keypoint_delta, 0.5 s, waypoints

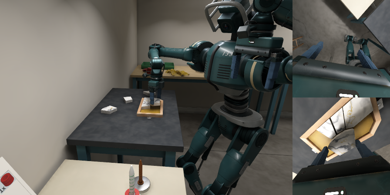R 59 384 1024, 1 100 0, 46 0 89, 87. L 312 136 544, 0 100 0, -37 0 93, 110. Base. Camera 444, 0 34 94, 100 -1 0

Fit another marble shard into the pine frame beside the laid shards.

R502510502502500504498500496 L499500500502500500502500500 B500500499
